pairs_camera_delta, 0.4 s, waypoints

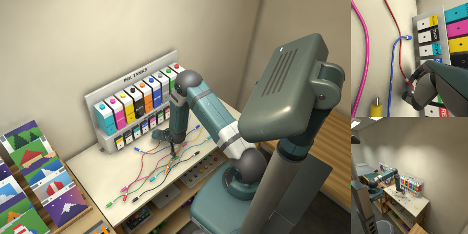R -69 111 1517, 17 19 97, -95 -24 21, 0, tips 18 37 106, 18 60 107, 6 45 63. Base. Camera 1197, 1 -68 -74

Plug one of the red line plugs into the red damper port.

position x=+0 y=-18 z=-19 grip=-1 thumb thumb_x=+1 thumb_y=+10 thumb_z=-5 index index_x=+2 index_y=-11 index_z=-6 middle middle_x=+0 middle_y=+0 middle_z=-1 | base forward=+0 left=+0 turn_left=+0.0
